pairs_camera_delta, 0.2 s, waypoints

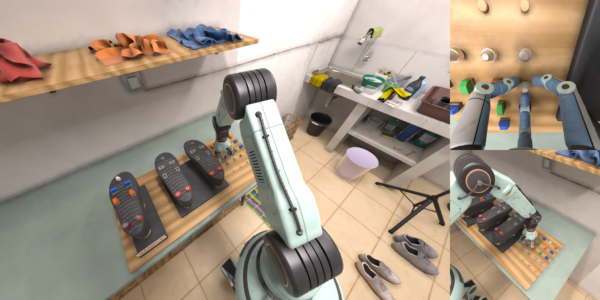R -17 41 882, 0 66 75, -99 9 -9, 27, tips 0 -20 147, 20 11 146, -20 11 146. Base. Camera 714, 0 -67 -75

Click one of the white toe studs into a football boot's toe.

position x=+0 y=+0 z=+0 grip=-7 thumb thumb_x=+0 thumb_y=+5 thumb_z=+0 index index_x=-3 index_y=-1 index_z=+0 middle middle_x=+3 middle_y=-2 middle_z=+0 | base forward=+0 left=+0 turn_left=+0.0
